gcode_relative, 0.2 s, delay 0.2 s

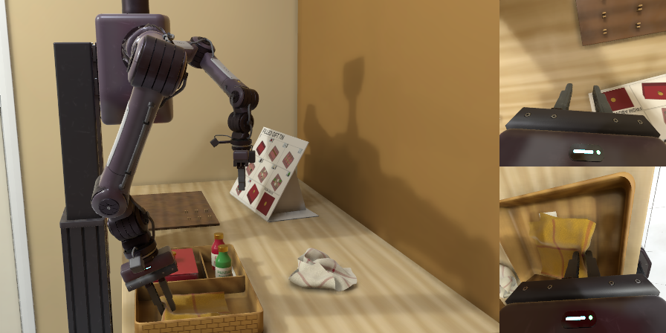R 75 -413 31, 34 -1 -94, -94 3 -34, 13. L 374 218 136, 0 0 -100, 25 97 0, 39. Base. Camera 5 -1583 573, 21 96 -20, 98 -22 -1

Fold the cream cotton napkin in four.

T1 G91 G1 X0.2 Y0.1 Z-0.5 A0.0 B0.0 C0.0 S18.5
